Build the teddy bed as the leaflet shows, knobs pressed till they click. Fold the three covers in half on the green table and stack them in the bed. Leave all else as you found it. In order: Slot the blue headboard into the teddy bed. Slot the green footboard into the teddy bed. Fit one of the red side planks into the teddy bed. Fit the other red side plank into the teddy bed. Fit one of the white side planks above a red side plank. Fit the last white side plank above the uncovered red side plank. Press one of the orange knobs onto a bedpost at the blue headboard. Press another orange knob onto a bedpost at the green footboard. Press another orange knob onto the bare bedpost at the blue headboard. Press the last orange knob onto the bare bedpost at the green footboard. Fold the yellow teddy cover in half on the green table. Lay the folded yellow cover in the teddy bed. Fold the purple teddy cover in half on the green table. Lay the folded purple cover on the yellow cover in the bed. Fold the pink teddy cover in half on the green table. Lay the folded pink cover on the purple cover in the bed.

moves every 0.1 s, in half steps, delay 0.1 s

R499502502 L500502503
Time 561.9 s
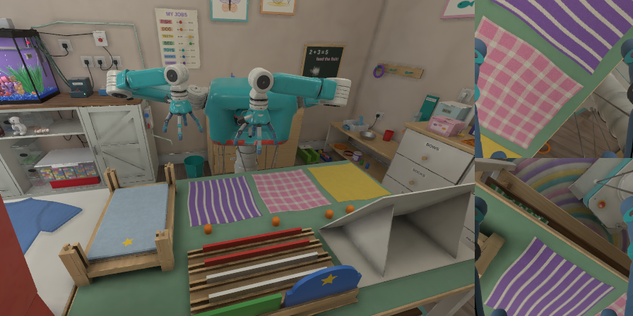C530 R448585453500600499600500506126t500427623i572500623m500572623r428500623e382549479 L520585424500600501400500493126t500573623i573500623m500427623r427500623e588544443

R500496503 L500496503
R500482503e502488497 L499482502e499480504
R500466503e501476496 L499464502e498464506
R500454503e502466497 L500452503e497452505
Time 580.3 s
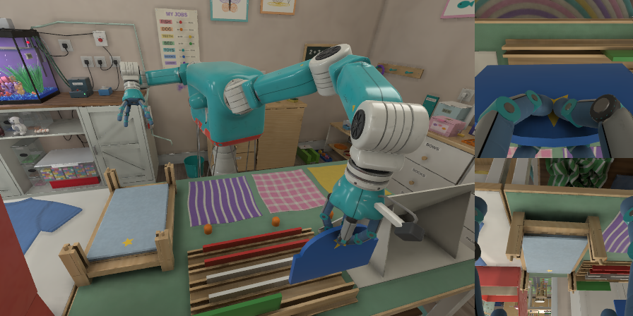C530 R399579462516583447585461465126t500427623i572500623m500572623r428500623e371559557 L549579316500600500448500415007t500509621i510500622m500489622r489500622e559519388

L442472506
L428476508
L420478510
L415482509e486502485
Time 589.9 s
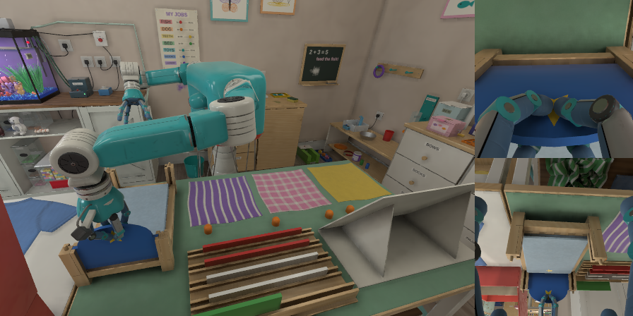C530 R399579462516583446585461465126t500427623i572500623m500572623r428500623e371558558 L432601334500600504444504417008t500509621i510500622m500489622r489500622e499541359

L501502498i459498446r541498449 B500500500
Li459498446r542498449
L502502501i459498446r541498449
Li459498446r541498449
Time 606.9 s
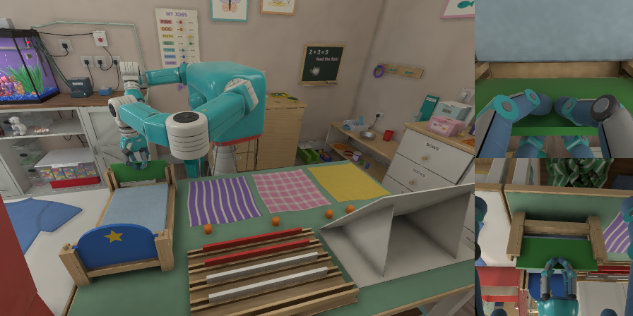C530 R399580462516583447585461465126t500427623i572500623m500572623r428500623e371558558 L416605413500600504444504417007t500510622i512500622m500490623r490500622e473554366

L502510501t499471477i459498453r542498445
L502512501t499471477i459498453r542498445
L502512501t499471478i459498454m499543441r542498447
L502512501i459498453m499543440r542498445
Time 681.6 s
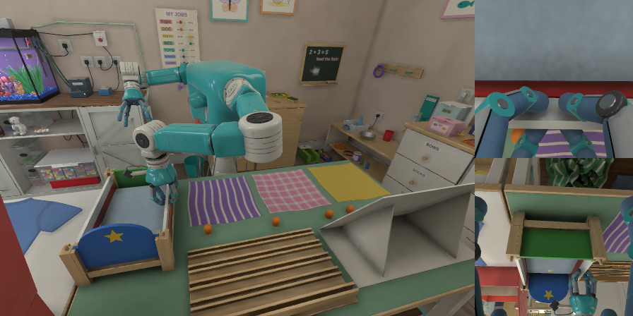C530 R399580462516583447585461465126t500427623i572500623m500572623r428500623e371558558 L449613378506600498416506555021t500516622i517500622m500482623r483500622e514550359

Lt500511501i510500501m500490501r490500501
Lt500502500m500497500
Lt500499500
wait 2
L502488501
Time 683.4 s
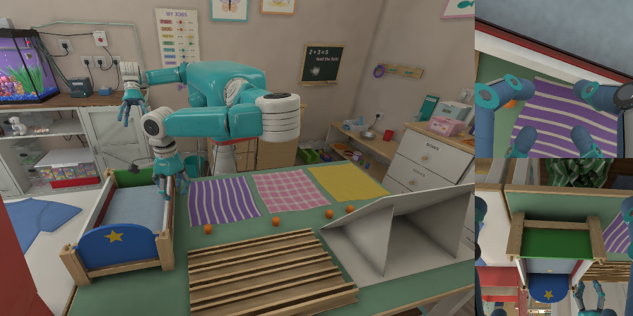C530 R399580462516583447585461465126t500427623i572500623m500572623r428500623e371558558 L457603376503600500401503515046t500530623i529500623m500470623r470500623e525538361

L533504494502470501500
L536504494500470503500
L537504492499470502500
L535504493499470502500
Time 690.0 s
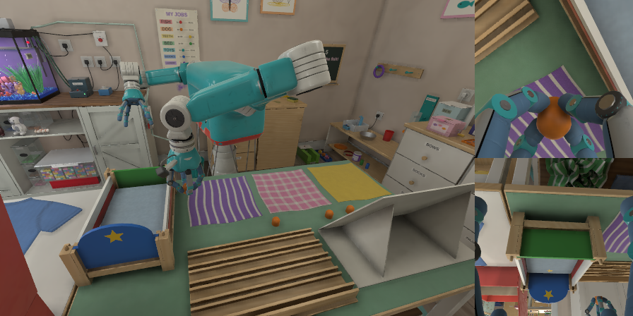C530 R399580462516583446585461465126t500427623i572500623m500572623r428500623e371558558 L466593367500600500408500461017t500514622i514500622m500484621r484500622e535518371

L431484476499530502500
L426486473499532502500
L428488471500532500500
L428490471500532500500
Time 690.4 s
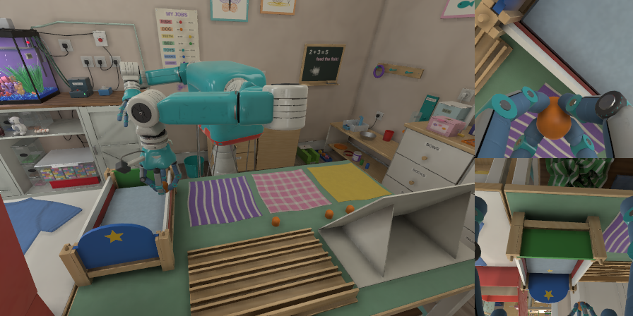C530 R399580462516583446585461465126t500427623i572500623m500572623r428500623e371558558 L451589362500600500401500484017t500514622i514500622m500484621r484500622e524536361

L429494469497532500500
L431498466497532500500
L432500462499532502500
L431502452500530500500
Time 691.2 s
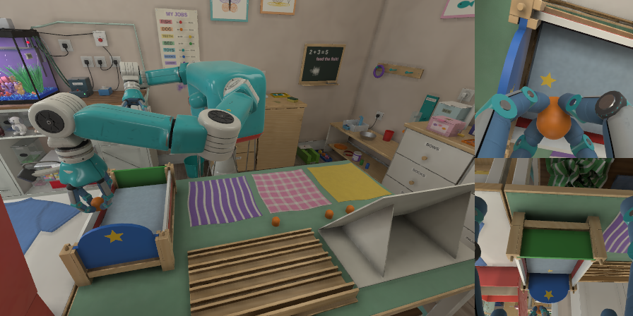C530 R399580462516583447585461465126t500427623i572500623m500572623r428500623e371558558 L419588343500600501405500532017t500514622i514500622m500484621r484500622e487550361

L453518442499530502500
L473524459498522503500
L488530472498516503500
L498534482
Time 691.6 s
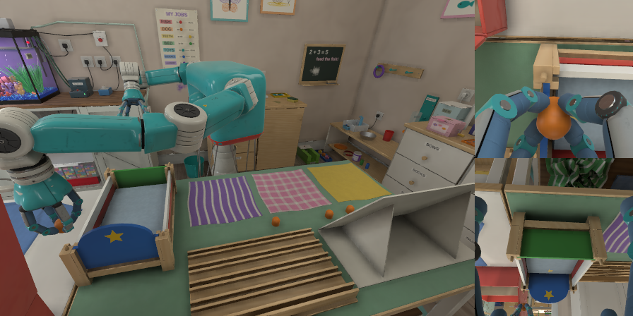C530 R399580462516583447585461465126t500427623i572500623m500572623r428500623e371558558 L408592331500600501414500551017t500514622i514500622m500484621r484500622e470549367

L501532491
L502522497498500499500
hold
hold
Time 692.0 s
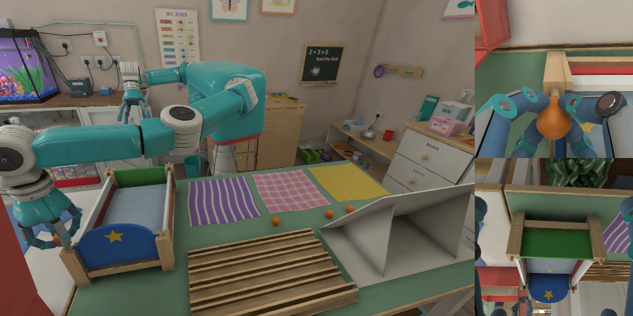C530 R399580462516583447585461465126t500427623i572500623m500572623r428500623e371558558 L408598328500600500416500554017t500514622i514500622m500484621r484500622e468551368

hold
hold
hold
L500504503
L500508503
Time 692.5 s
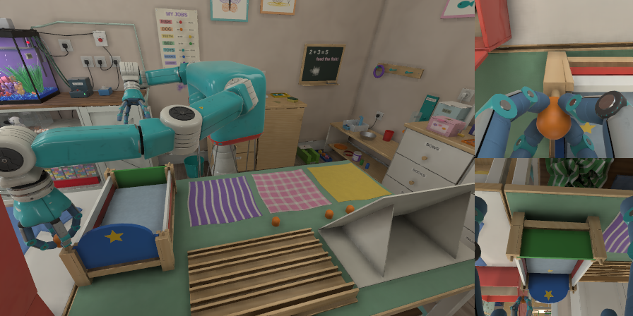C530 R399580462516583447585461465126t500427623i572500623m500572623r428500623e371558558 L408598328500600500416500554017t500514622i514500622m500484621r484500622e468551368

L499508502
L500508500
L502508501
L502508501
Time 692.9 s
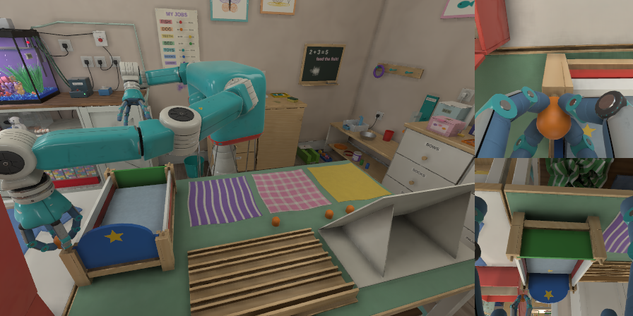C530 R399580462516583447585461465126t500427623i572500623m500572623r428500623e371558558 L407600328500600500416500554017t500514622i514500622m500484621r484500622e467552369

L502508501
L500506503
L502506501
L503506500
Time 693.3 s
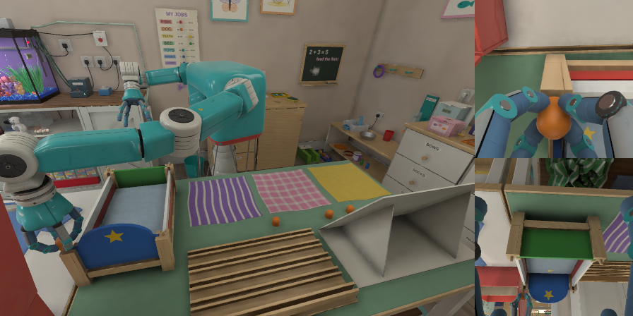C530 R399580462516583447585461465126t500427623i572500623m500572623r428500623e371558558 L407602328500600500416500554017t500514622i514500622m500484621r484500622e467553369

L502508501
L502508501
L502508501
L503506500
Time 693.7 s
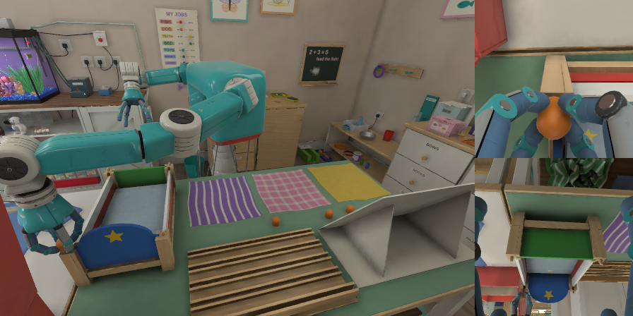C530 R399580462516583447585461465126t500427623i572500623m500572623r428500623e371558558 L407603328500600500416500554017t500514622i514500622m500484621r484500622e468553369

L503506500
L502508501
L502508501i456500450r544500455
L502506501
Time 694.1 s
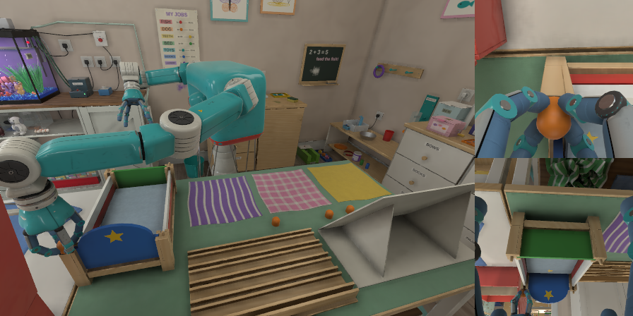C530 R399580462516583447585461465126t500427623i572500623m500572623r428500623e371558558 L407604328500600500416500554017t500514622i514500622m500484621r484500622e467554369

L502508501
hold
L502510501
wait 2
L502502501
hold
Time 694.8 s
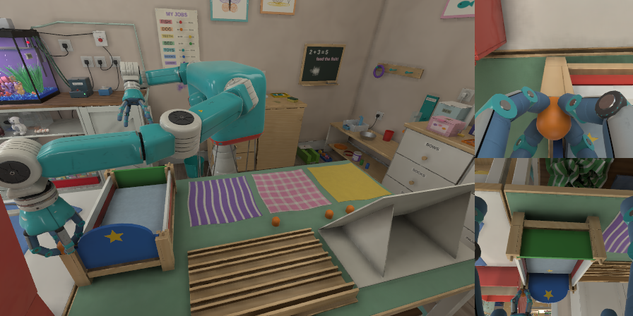C530 R399580462516583446585461465126t500427623i572500623m500572623r428500623e371558558 L407604328500600500416500554017t500514622i514500622m500484621r484500622e467554369

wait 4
L503504500
L503506500
L502508501
L502510501
hold
L503512500
L503514500
L502516501
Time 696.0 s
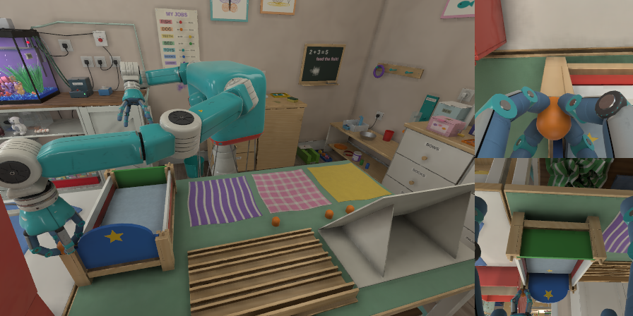C530 R399580462516583446585461465126t500427623i572500623m500572623r428500623e371558558 L407605328500600500416500554017t500514622i514500622m500484621r484500622e467554369

L502518501
L504518501
L503520500
L503522500
hold
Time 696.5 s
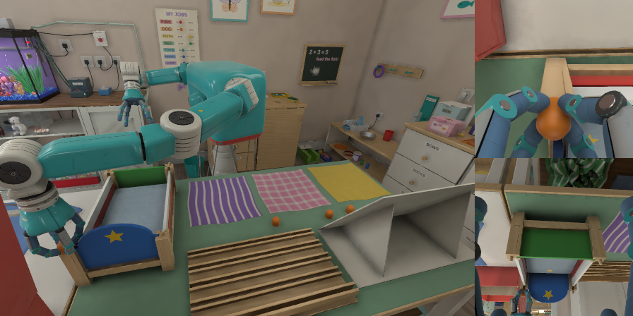C530 R399580463516583446585461465126t500427623i572500623m500572623r428500623e371558558 L407605328499600500416500554017t500514621i514500622m500484621r484500622e467554369

hold
L503526500
L503530500i456500451r544500454
L504532501
L503536500
L503536500
L503536500
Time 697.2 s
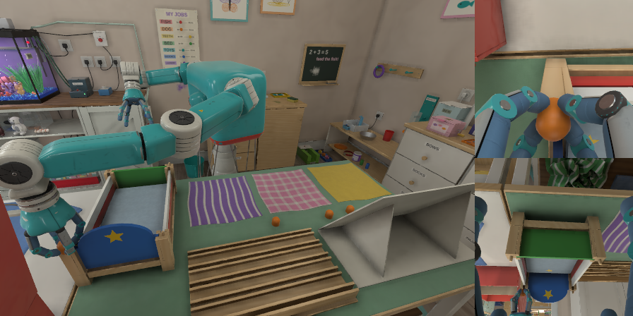C530 R399579463516583446585461465126t500427623i572500623m500572623r428500623e371558558 L407605328499600500416499554017t500514621i514500622m500484621r484500621e467554369

L503538500
hold
hold
L503540500
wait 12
L501518498501500498500
L503528500
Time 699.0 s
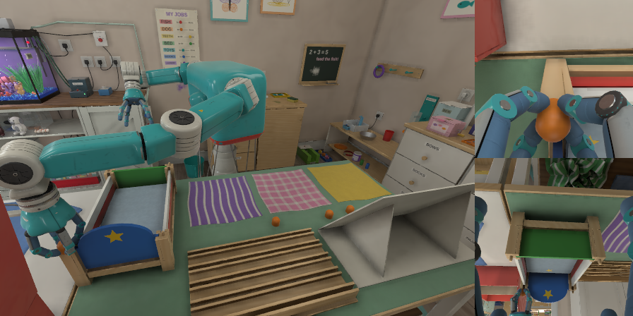C530 R399579463516583446585461465126t500427623i572500623m500572623r428500623e371558558 L407605328499600499416499554017t500513621i514500622m500483621r484500621e467555369

L503528500501500498500
L503524500
L503520500
L503516500
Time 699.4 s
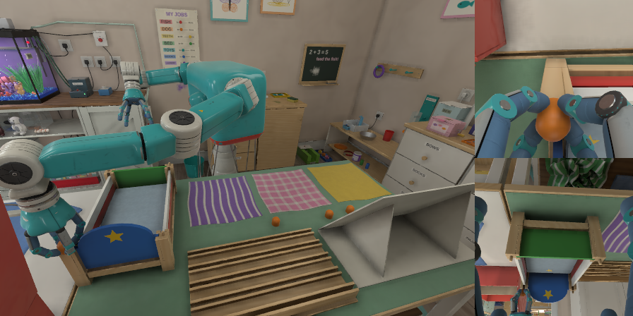C530 R399579463516583446585461465126t500427623i572500623m500572623r428500623e371558558 L407605328499600499416499554017t500513621i514500622m500483621r484500621e467554369

L503514500
L503510500
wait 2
L503508500
hold
L503506500
L503502500
hold
L503500500
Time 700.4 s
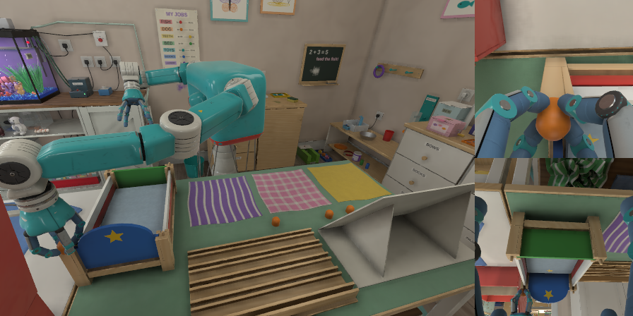C530 R399580462516583447585461465126t500427623i572500623m500572623r428500623e371558558 L407605328500600500416500554017t500514621i514500622m500484621r484500621e467554369

L503498500
L503496500
L504494501
L504492501
L502492501
hold
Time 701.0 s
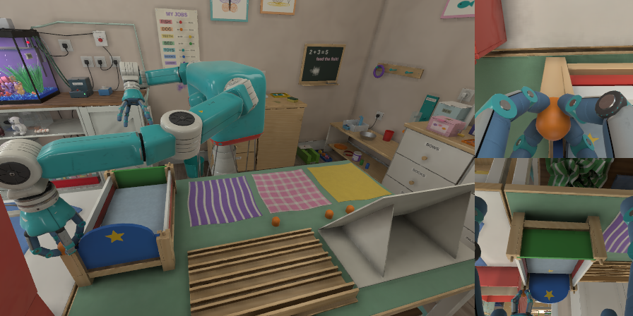C530 R399580462516583447585461465126t500427623i572500623m500572623r428500623e371558558 L408605328500600500416500554017t500514621i514500622m500483621r484500622e468554368

hold
hold
L502498501
L502502501
L502502501
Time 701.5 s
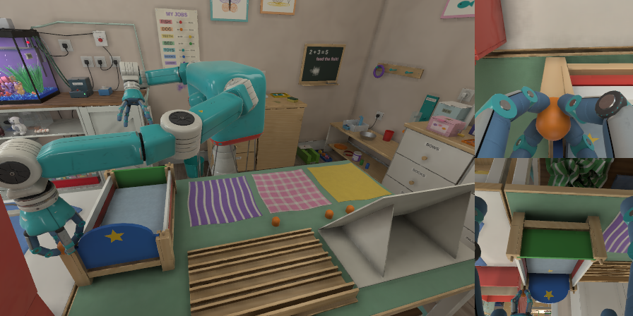C530 R399580462516583447585461465126t500427623i572500623m500572623r428500623e371558558 L407605328500600500416500554017t500514621i514500622m500483621r484500622e468554368

Lt500473480i462500466m500537469r538500468
Lt500490495i484500492m500515493r516500493
Lt500501500i501500500m500500501r500500501
Lt500502500i502500500m500498500r498500500
Lt500503499i502500499m500498499r498500499
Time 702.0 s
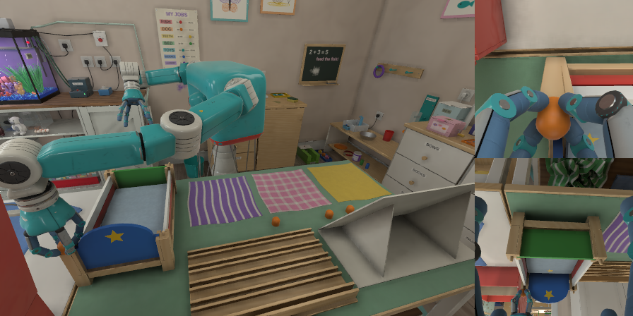C530 R399580462516583447585461465126t500427623i572500623m500572623r428500623e371558558 L408605328500600500416500554020t500515622i515500623m500482622r483500623e468554369

Lt500503499i503500499m500497499r497500499
Lt500511501i513500500m500490500r490500500
Li512500500m500489500r489500500
Li509500500m500493501r493500501
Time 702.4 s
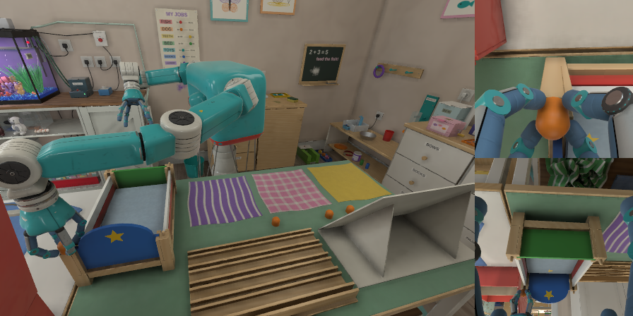C530 R399580462516583447585461465126t500427623i572500623m500572623r428500623e371558558 L407605328500600500416500554029t500520622i520500623m500478622r479500622e468554369

hold
Lm500500501
Lt500501500
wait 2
L502486501
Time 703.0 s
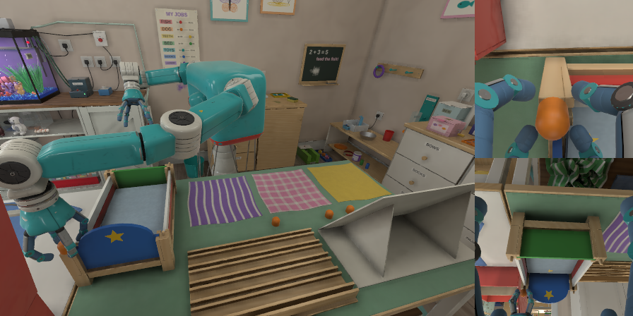C530 R399580462516583447585461465126t500427623i572500623m500572623r428500623e371558558 L407605328500600500416500554044t500528623i529500623m500471623r471500623e468554369

L502468501
L500450503
L501442506500498500500
L510448514500492500500
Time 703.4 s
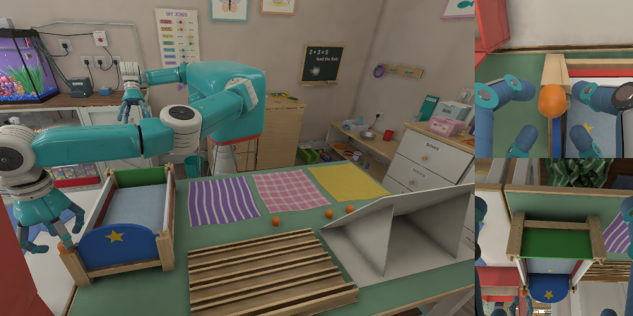C530 R399580462516583447585461465126t500427623i572500623m500572623r428500623e371558558 L407597328500600500416500554044t500528623i529500623m500471623r471500623e468551368

L519462525500484500500
L538472539502478501500
L557478555502474501500
L574482565501474498500
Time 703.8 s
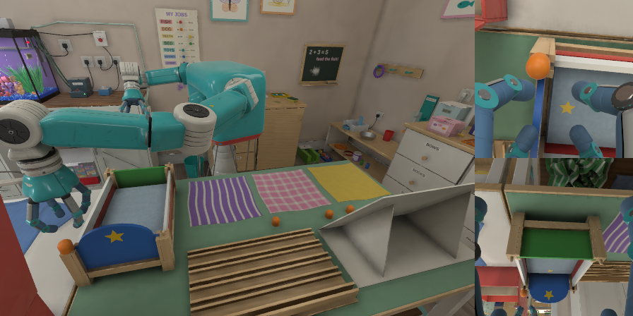C530 R399580462516583447585461465126t500427623i572500623m500572623r428500623e371558558 L413588335499600500409499543044t500528623i529500623m500471623r471500623e476548364

L581486569501474498500
L584492564502474501500
L584496554502474501500
L581502545503472500500
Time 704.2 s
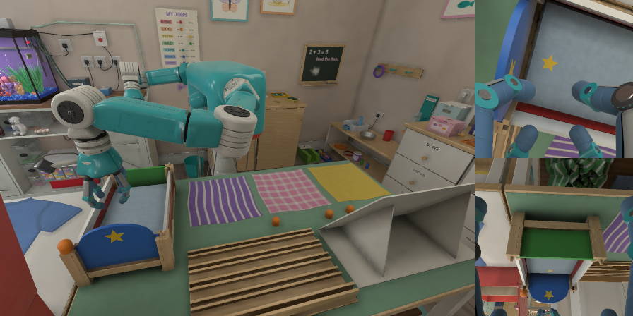C530 R399580462516583447585461465126t500427623i572500623m500572623r428500623e371558558 L430585349499600499403500524044t500528623i529500623m500471623r471500623e498547359

L578506535503470500500
L579510531503470500500
L582512529501470498500
L584516527500470500500
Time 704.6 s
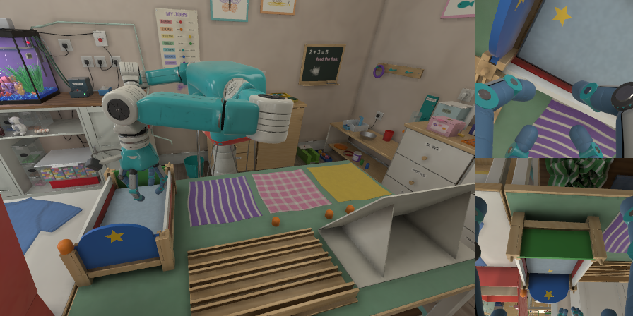C530 R399580462516583447585461465126t500427623i572500623m500572623r428500623e371558558 L448586357500600500400500502044t500528623i529500623m500471623r471500623e518540360

L583520524502472501500
L584522523502472501500
L583522522501470498500
L581524520501470498500
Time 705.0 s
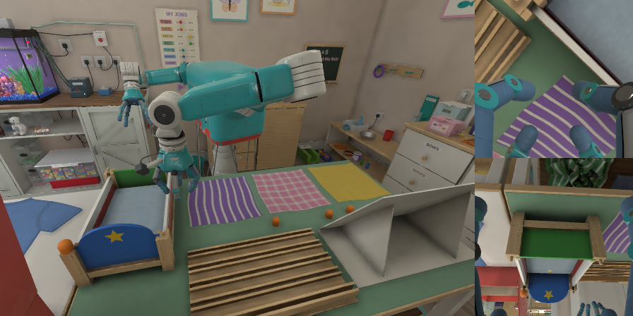C530 R399580462516583447585461465126t500427623i572500623m500572623r428500623e371558558 L466590362500600500402500479044t500528623i529500623m500471623r471500623e534521369

L582526519500470500500
L583524517500472500500
L582524516500472500500
L580528515500472500500
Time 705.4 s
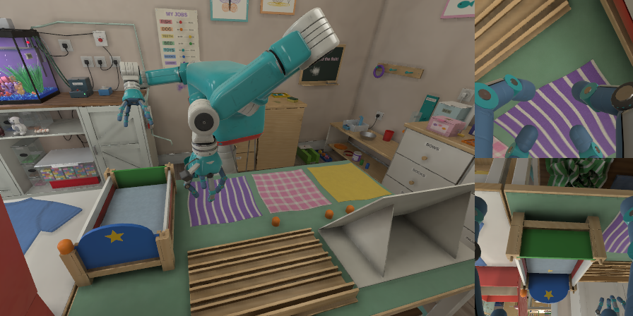C530 R399580462516583447585461465126t500427623i572500623m500572623r428500623e371558558 L484595366500600500409500458044t500528623i529500623m500471623r471500623e540503383

L580532515500472500500
L580534515500472500500
L581536513500472500500
L580540512500472500500
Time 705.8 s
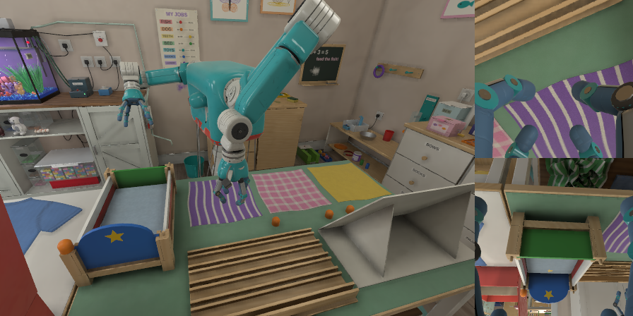C530 R399580462516583447585461465126t500427623i572500623m500572623r428500623e371558558 L501602369500600500420500440044t500528623i529500623m500471623r471500623e543495393

L578542514500474500500
L576544514500474500500
L573544515500472500500
L572546516501474498500
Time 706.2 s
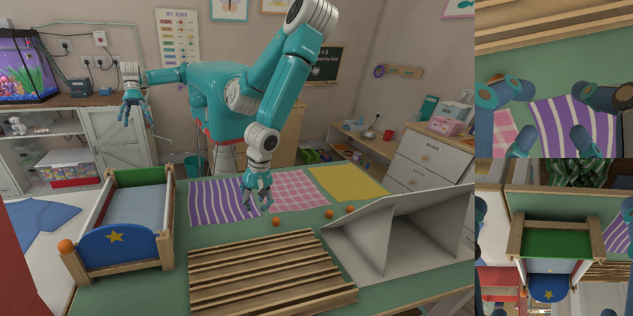C530 R399580462516583446585461465126t500427623i572500623m500572623r428500623e371558558 L518611372499600500434499424044t500528623i529500623m500471623r471500623e542493395

L568548518501480498500e495514477
L553542518500486500500e493516475
L537534514498492499500e482514473
L531530515498496499500e476514471
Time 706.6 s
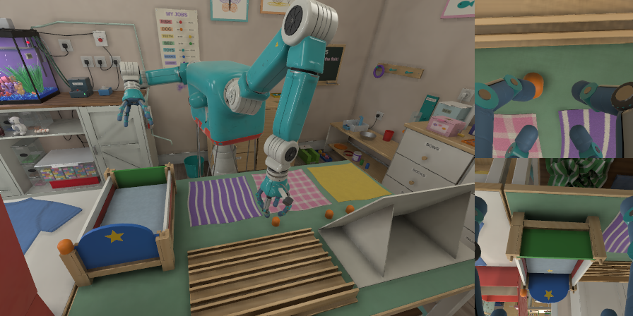C530 R399579462516583446585461465126t500427623i572500623m500572623r428500623e371558558 L531620376499600500446500416044t500528623i529500623m500471623r471500623e540496390

L528532515500496500500e509520484
L519544511502496501500
L507554505
L502550501
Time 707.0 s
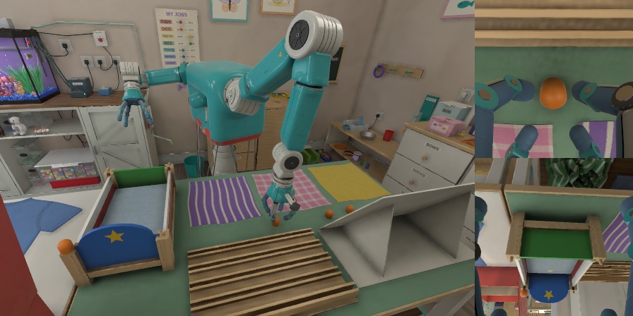C530 R399580462516583446585461465126t500427623i572500623m500572623r428500623e371558558 L536628378499600500448500415044t500528623i529500623m500471623r471500623e543502386

L499540502
L502522501
L502510501
hold
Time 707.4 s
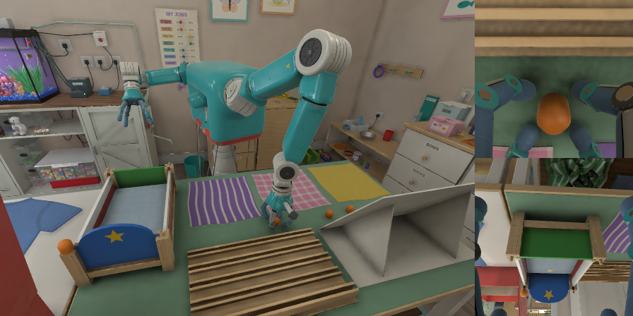C530 R399580462516583447585461465126t500427623i572500623m500572623r428500623e371558558 L536634378499600500448500415044t500528623i529500623m500471623r471500623e549511383

hold
Lt500497500i498500500m500504500r503500500
Lt500496500i496500500m500505500r505500500
Lt500496500m500505500
Lt500496500i496500500m500505500r505500500
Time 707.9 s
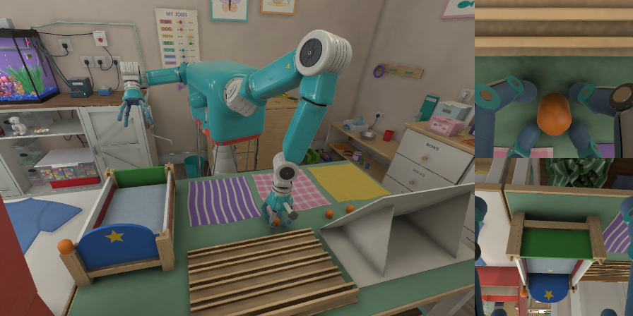C530 R399580462516583447585461465126t500427623i572500623m500572623r428500623e371558558 L536635378500600500448500415038t500525623i527500623m500474623r474500623e549511383

Lt500496500i496500500m500505500r505500500
Lt500496500m500505500r505500500
Lt500496500i496500500m500505500r505500500
Lt500496500i496500500m500505500r505500500
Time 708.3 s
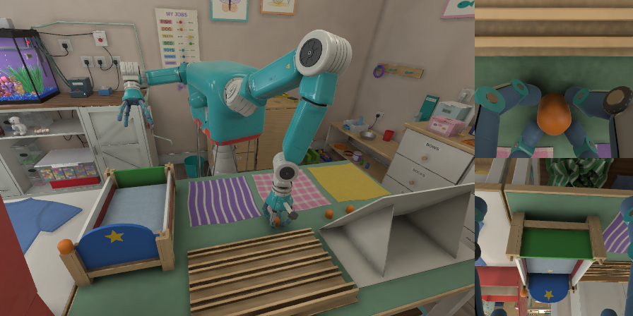C530 R399580462516583447585461465126t500427623i572500623m500572623r428500623e371558558 L536635378499600500448500415028t500521623i523500623m500480623r480500623e549511383

Lt500496501m500505500r505500500
Lt500499501i496500501m500501500r505500500
Lt500501500i496500501r501500500
Lt500486492i482500491m500521489r519500489
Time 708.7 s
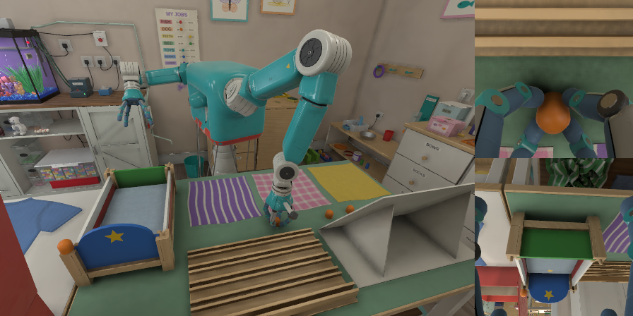C530 R399580462516583446585461465126t500427623i572500623m500572623r428500623e371558558 L536634378500600500448500415024t500519624i520500624m500482624r483500624e549511383

Lt500472481i465500473m500538471r536500471
Lt500471480i464500469m500538468r537500468
Lt500473482i465500472r536500471
Li466500473m500536470
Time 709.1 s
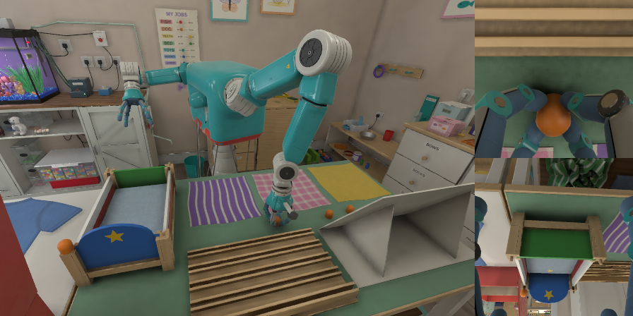C530 R399580462516583447585461465126t500427623i572500623m500572623r428500623e371558558 L536635378500600500448500415018t500516622i517500622m500485622r485500622e549511383

hold
hold
L500488500
L502472501
L503456502e462448515
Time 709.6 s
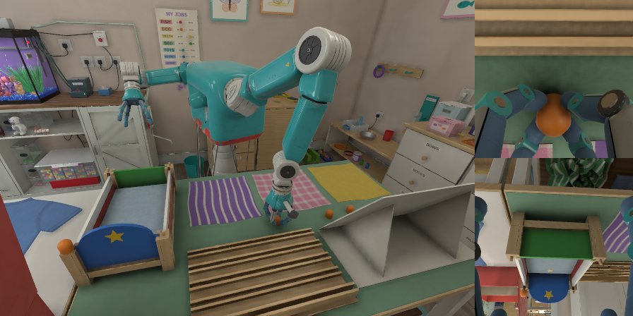C530 R399580462516583447585461465126t500427623i572500623m500572623r428500623e371558558 L536632378500600500448500415018t500516622i517500622m500485622r485500622e549510384

L499448502e438438512
L493456500500506500500e435450508
L488470496498510499500e468468517
L486476495500510500500e508478530
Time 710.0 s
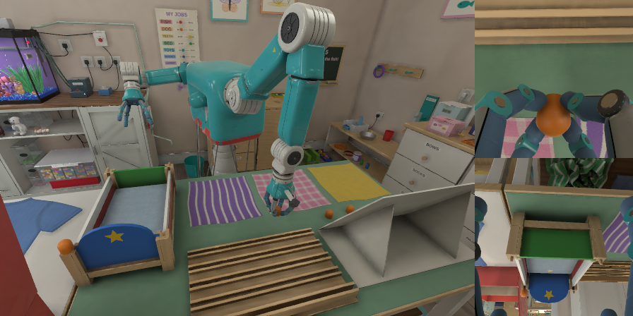C530 R399580462516583446585461465126t500427623i572500623m500572623r428500623e371558558 L535622378500600500446500416018t500516622i517500622m500485622r485500622e538498386

L483476496500510500500e527482538
L463468493500514500500e524480539
L439460486500518500500e515480535
L419458480500520500500e507486525
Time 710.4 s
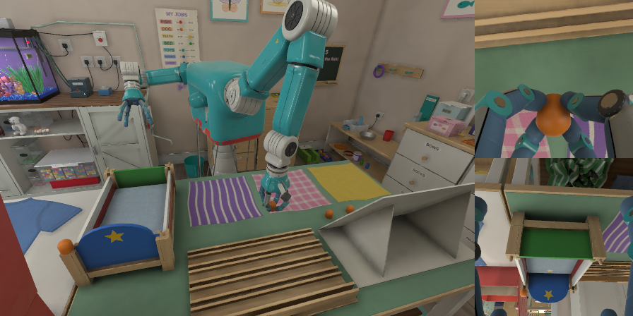C530 R399579462516583446585461465126t500427623i572500623m500572623r428500623e371558558 L529615376500600500438500422018t500516622i517500622m500485622r485500622e541494393

L410462478500522500500
L406464480500522500500
L407466483500522500500
L412470489502522501500
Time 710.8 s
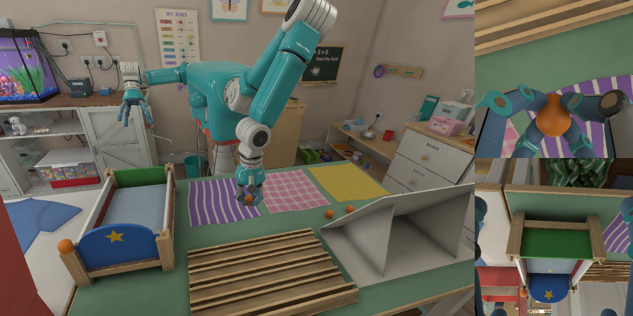C530 R399580462516583447585461465126t500427623i572500623m500572623r428500623e371558558 L509606372501600500426500433018t500516622i517500622m500485622r485500622e541493395

L417474496500524503500
L418474501499526502500
L419474504500528500500
L418474508500528500500
